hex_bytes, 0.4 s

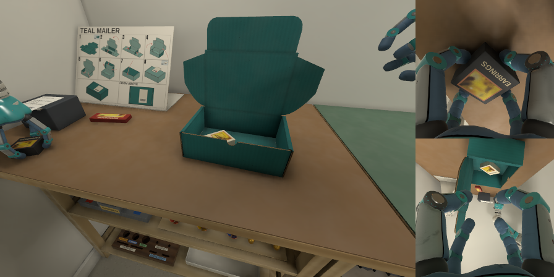R 307 39 284, -73 64 24, -60 -44 -67, 44, tips 0 -29 123, 28 0 123, 0 28 123, -28 0 123. L -454 245 324, 0 100 -1, -28 1 96, 51, tips 0 32 123, 31 0 123, 0 -33 123, -34 0 123. Base. Head 13 34. Camera 257, 0 56 83, 100 0 0

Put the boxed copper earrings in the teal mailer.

800800800800800800A6E8008008008008008008008008008008008007FE8046FD800800800B5E8008008007F28007FF80080D8008108007F9800800800800800
